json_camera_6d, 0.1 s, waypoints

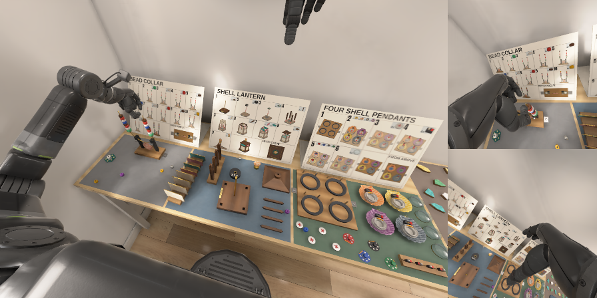R 116 -215 285, 0 65 76, 25 -74 63, 96, tips 15 -12 123, 21 106 124, 4 106 125, -13 107 122, -28 104 102. L -327 -141 644, 26 59 76, 17 75 -64, 12, tips 17 -28 106, 17 -66 108, 6 -44 74, -10 -40 66, -22 -39 60. Base. Head 15 49. Camera 657, 0 -65 -76
{"right": {"position": [0.116, -0.215, 0.285], "rotation": [-0.967, -0.191, 0.167, 0.254, -0.735, 0.628], "gripper": 0.096, "thumb": [0.015, -0.012, 0.123], "index": [0.021, 0.106, 0.124], "middle": [0.004, 0.106, 0.125], "ring": [-0.013, 0.107, 0.122], "little": [-0.028, 0.104, 0.102]}, "left": {"position": [-0.327, -0.141, 0.644], "rotation": [0.951, -0.295, -0.093, 0.169, 0.748, -0.641], "gripper": 0.012, "thumb": [0.017, -0.028, 0.106], "index": [0.017, -0.066, 0.108], "middle": [0.006, -0.044, 0.074], "ring": [-0.010, -0.040, 0.066], "little": [-0.022, -0.039, 0.060]}, "base": [0.000, 0.000, 0.000], "head": [0.258, 0.856]}

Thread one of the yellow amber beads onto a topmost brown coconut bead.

{"right": {"position": [0.116, -0.215, 0.285], "rotation": [-0.967, -0.193, 0.166, 0.254, -0.737, 0.627], "gripper": 0.096, "thumb": [0.015, -0.012, 0.123], "index": [0.021, 0.106, 0.124], "middle": [0.004, 0.106, 0.125], "ring": [-0.013, 0.107, 0.122], "little": [-0.028, 0.104, 0.102]}, "left": {"position": [-0.327, -0.141, 0.643], "rotation": [0.952, -0.292, -0.088, 0.170, 0.748, -0.641], "gripper": 0.011, "thumb": [0.017, -0.028, 0.106], "index": [0.017, -0.066, 0.108], "middle": [0.007, -0.044, 0.073], "ring": [-0.010, -0.040, 0.066], "little": [-0.021, -0.039, 0.060]}, "base": [0.000, 0.001, 0.000], "head": [0.245, 0.846]}
